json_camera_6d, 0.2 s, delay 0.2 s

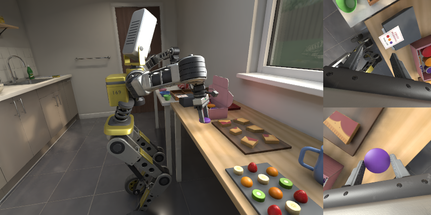R 232 58 859, 23 95 21, -54 30 -79, 59. L 103 -212 1220, 5 94 33, 85 13 -51, 66. Base. Camera 405, -5 -94 -33
{"right": {"position": [0.232, 0.058, 0.859], "rotation": [0.811, -0.065, -0.581, -0.539, 0.304, -0.786], "gripper": 0.059}, "left": {"position": [0.103, -0.212, 1.220], "rotation": [0.527, -0.303, 0.794, 0.848, 0.134, -0.512], "gripper": 0.066}, "base": [0.000, 0.000, 0.000]}

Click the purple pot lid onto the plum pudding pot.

{"right": {"position": [0.279, -0.014, 0.914], "rotation": [0.768, -0.042, -0.639, -0.602, 0.291, -0.744], "gripper": 0.056}, "left": {"position": [0.103, -0.212, 1.221], "rotation": [0.527, -0.303, 0.794, 0.848, 0.134, -0.512], "gripper": 0.066}, "base": [0.000, 0.000, 0.000]}
